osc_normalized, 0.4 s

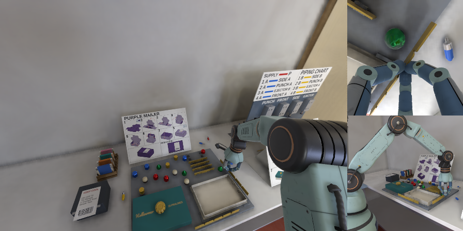R 514 -102 904, -1 0 -100, 33 -95 0, 0, tips 0 -9 146, 5 4 146, -6 4 146. Base. Camera 65 210 1518, 86 0 -51, 0 -100 0

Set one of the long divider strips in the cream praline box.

[-0.067, 0.075, 0.163, 0.000, -0.004, 0.228, 0.86, 0.000, 0.000, 0.000, 0.000, 0.000, 0.000, 0.000, 0.000, 0.000, 0.000, 0.000, 0.000]
